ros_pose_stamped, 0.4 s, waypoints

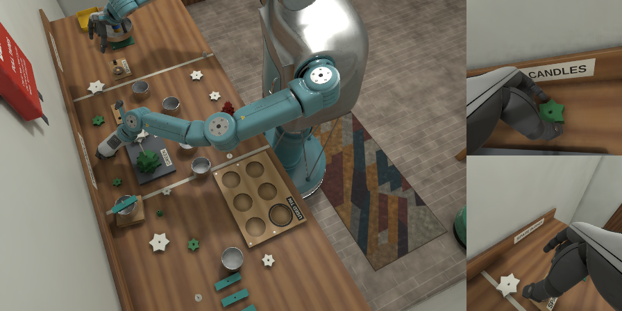R 730 -226 203, 41 20 -89, 43 -90 0, 47, tips 15 4 124, 15 89 126, 7 44 74. L 763 112 22, 27 -36 -89, -80 -59 0, 33, tips 15 -14 124, 15 -80 125, 6 -44 74. Base. Camera 471 776 1017, -11 -48 -87, -97 23 0
right_pose: {position: {x: 0.7303, y: -0.2259, z: 0.2029}, orientation: {x: -0.948, y: -0.216, z: -0.228, w: 0.054}}
right_gripper: {position: 0.0473}
right_thumb: {thumb_x: 0.0149, thumb_y: 0.0040, thumb_z: 0.1244}
right_index: {index_x: 0.0150, index_y: 0.0891, index_z: 0.1256}
right_middle: {middle_x: 0.0066, middle_y: 0.0435, middle_z: 0.0740}
left_pose: {position: {x: 0.7634, y: 0.1123, z: 0.0216}, orientation: {x: 0.869, y: -0.438, z: 0.207, w: 0.103}}
left_gripper: {position: 0.0328}
left_thumb: {thumb_x: 0.0150, thumb_y: -0.0138, thumb_z: 0.1244}
left_index: {index_x: 0.0155, index_y: -0.0796, index_z: 0.1253}
left_middle: {middle_x: 0.0064, middle_y: -0.0436, middle_z: 0.0745}
base: {forward: 0.0000, left: 0.0000, turn_left: 0.000}

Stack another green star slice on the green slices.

right_gripper: {position: 0.0423}
right_thumb: {thumb_x: 0.0149, thumb_y: 0.0095, thumb_z: 0.1244}
right_index: {index_x: 0.0150, index_y: 0.0851, index_z: 0.1257}
right_middle: {middle_x: 0.0066, middle_y: 0.0434, middle_z: 0.0734}
left_pose: {position: {x: 0.7634, y: 0.1123, z: 0.0166}, orientation: {x: 0.869, y: -0.438, z: 0.207, w: 0.103}}
left_gripper: {position: 0.0278}
left_thumb: {thumb_x: 0.0150, thumb_y: -0.0183, thumb_z: 0.1244}
left_index: {index_x: 0.0154, index_y: -0.0756, index_z: 0.1253}
left_middle: {middle_x: 0.0064, middle_y: -0.0436, middle_z: 0.0747}
base: {forward: 0.0000, left: 0.0002, turn_left: 0.000}
